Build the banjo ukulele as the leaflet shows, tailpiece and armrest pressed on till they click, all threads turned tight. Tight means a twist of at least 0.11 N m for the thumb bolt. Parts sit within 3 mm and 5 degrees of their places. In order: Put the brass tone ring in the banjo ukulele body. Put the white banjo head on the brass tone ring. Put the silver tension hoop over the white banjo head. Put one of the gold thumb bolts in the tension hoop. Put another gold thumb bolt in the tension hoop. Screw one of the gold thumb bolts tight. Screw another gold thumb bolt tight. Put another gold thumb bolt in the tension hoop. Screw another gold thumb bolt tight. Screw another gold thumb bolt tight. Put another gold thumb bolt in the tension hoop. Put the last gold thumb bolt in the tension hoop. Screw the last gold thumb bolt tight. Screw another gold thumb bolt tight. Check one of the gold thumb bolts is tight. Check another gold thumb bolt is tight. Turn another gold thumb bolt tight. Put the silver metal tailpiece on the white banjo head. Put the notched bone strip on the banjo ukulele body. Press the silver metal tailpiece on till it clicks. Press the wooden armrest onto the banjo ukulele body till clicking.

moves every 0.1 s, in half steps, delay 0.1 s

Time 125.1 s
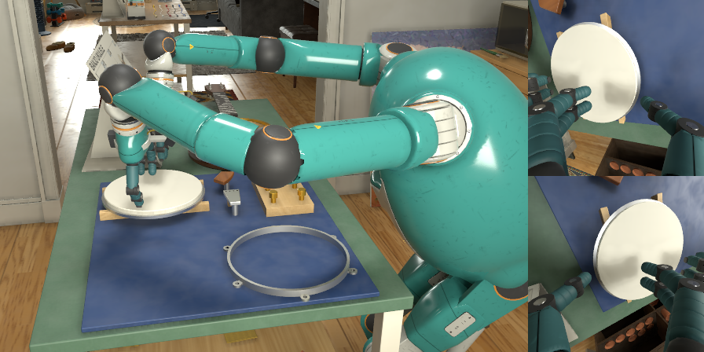C523 R443615551498594465495465406068t500457643i512542644m488542644e503575615 L441618509501594534497534406068t500543643i512458644m488458644e503577452

R500546496 L500552502
R500528490500498498500 L502534508
R500512486 L502514514
R500504484500500500500 L500504514
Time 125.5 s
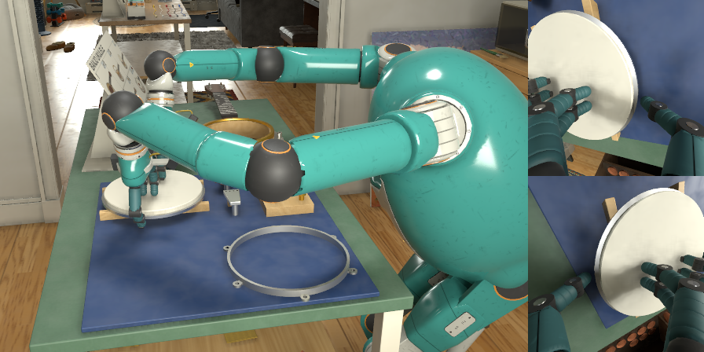C523 R442625550499593464496464407068t500457643i512542644m488542644e503580615 L441628510502594534497534406068t500543643i512458644m488458644e503582451

R498502486 L500504514
L500504510
Rt500503499
Lt500496500
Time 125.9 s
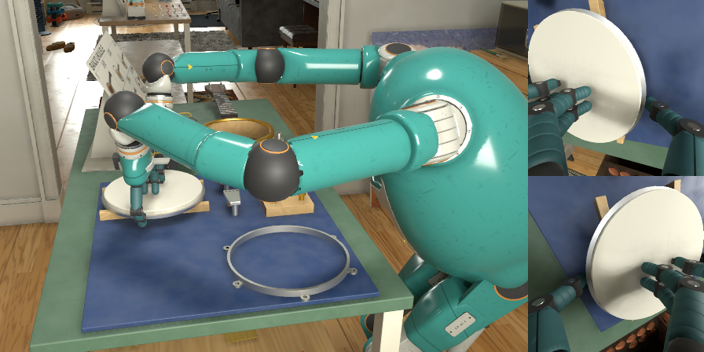C523 R442625548499593464496464407071t500454643i512542644m488542644e503580612 L441628512501594534497534406071t500546643i512458644m488458644e502582452

Rt500505499
R500498496 L500500504t500495500
R500486496t500506500m500500501 L500488504t500494499
R500466496i500499500 L500468504i500499500
R502442496t500507500 L502442502t500493499
R506426502t500508500 L506426508
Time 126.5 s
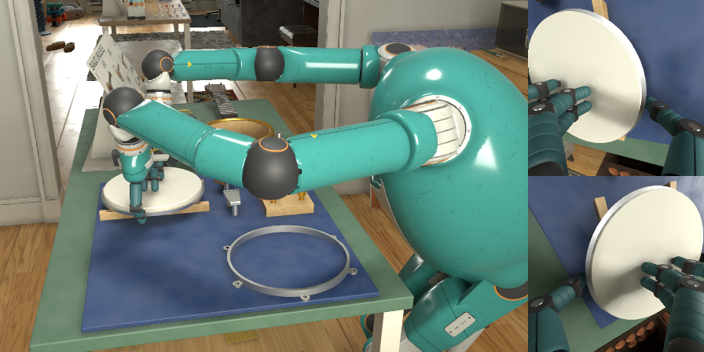C523 R442622548499593464495464407071t500454643i512542644m488542644e503579612 L441626512502594534497534406071t500546643i512458644m488458644e502581452

R518430526500502500500 L516432532t500493500
R530446552t500508500m500499500 L528446560498504500500t500492500e490470522
R542468576500502500500t500508500 L540470584i500501500
R550486588500502500500t500509499 L548488594500504500500t500492499
